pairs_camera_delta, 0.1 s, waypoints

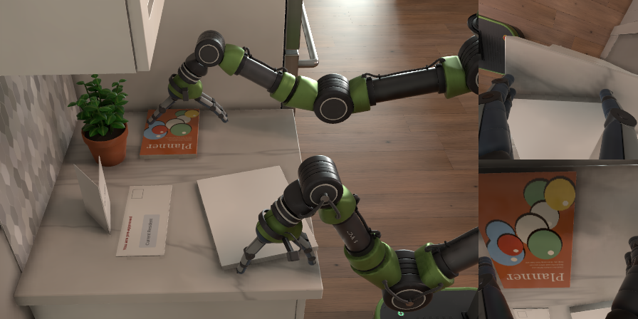R -140 -101 1486, 2 77 64, 100 -7 6, 126, tips 0 -103 127, 12 100 130, -12 100 130. L 77 212 1119, 0 72 69, -98 15 -16, 126, tips 0 75 145, 12 -74 147, -12 -74 147. Camera 913, -1 -77 -64

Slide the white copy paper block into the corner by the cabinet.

R: position x=-34 y=+8 z=+4 rotation rx=+0.0 ry=+0.3 rz=+1.3 thumb thumb_x=+0 thumb_y=+0 thumb_z=+0 index index_x=+0 index_y=+2 index_z=-1 middle middle_x=+0 middle_y=+2 middle_z=-1 | L: position x=+0 y=+0 z=+0 rotation rx=-0.4 ry=+0.1 rz=+0.0
